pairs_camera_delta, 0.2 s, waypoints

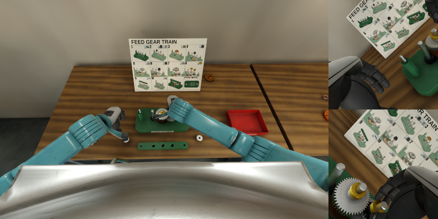R 37 10 672, 0 50 86, -2 -86 50, 21, tips 15 29 124, 24 64 125, 6 64 125. L -189 63 578, 0 50 87, 2 87 -50, 38, tips 15 -20 124, 24 -73 125, 6 -74 125. Base. Camera 696, 0 -50 -87

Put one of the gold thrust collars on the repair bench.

R: position x=+1 y=-4 z=-5 rotation rx=+0.1 ry=+0.0 rz=+0.0 grip=-15 thumb thumb_x=+2 thumb_y=+16 thumb_z=-5 index index_x=-1 index_y=-7 index_z=-2 middle middle_x=+0 middle_y=-7 middle_z=-3 | L: position x=+0 y=+0 z=+0 grip=+1 thumb thumb_x=+0 thumb_y=+0 thumb_z=+0 index index_x=+0 index_y=+0 index_z=+0 middle middle_x=+0 middle_y=+0 middle_z=+0 | base forward=+0 left=+0 turn_left=+0.0
